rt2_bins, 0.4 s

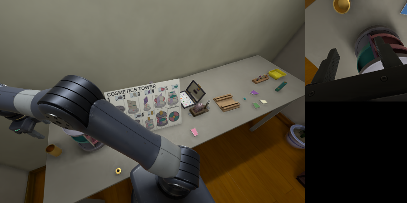R 439 466 234, 0 0 -100, 96 -26 0, 62. Base. Camera 10 125 760, 57 -25 -78, -39 -92 0

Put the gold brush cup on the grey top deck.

0 125 168 81 128 129 133 112 128 128 128
